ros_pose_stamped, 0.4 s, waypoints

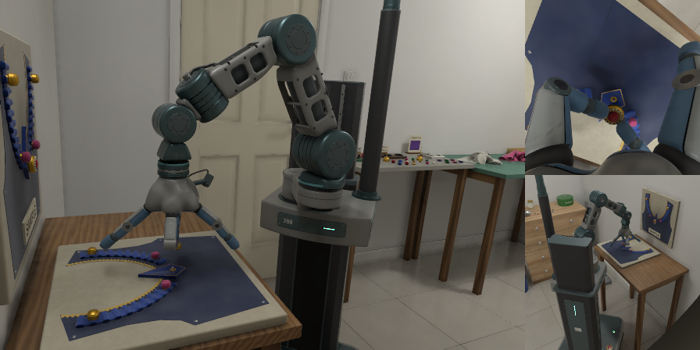R 480 -171 66, 0 0 -100, 88 48 0, 23, tips 0 -20 127, 124 0 138, 0 21 127, -128 0 134. Base. Camera 1093 221 400, -92 -32 -22, -34 94 6
pose: {position: {x: 0.4798, y: -0.1712, z: 0.0657}, orientation: {x: -0.509, y: -0.861, z: 0.001, w: 0.002}}
gripper: {position: 0.0226}
thumb: {thumb_x: 0.0000, thumb_y: -0.0204, thumb_z: 0.1270}
index: {index_x: 0.1238, index_y: 0.0000, index_z: 0.1375}
middle: {middle_x: 0.0000, middle_y: 0.0212, middle_z: 0.1265}
ring: {ring_x: -0.1280, ring_y: 0.0000, ring_z: 0.1341}
base: {forward: 0.0000, left: 0.0000, turn_left: 0.000}

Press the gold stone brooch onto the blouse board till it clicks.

pose: {position: {x: 0.4818, y: -0.1699, z: 0.0647}, orientation: {x: -0.508, y: -0.861, z: -0.001, w: 0.001}}
gripper: {position: 0.0190}
thumb: {thumb_x: 0.0000, thumb_y: -0.0189, thumb_z: 0.1262}
index: {index_x: 0.1258, index_y: 0.0000, index_z: 0.1355}
middle: {middle_x: 0.0000, middle_y: 0.0184, middle_z: 0.1247}
ring: {ring_x: -0.1278, ring_y: 0.0000, ring_z: 0.1344}
base: {forward: 0.0001, left: 0.0000, turn_left: 0.000}
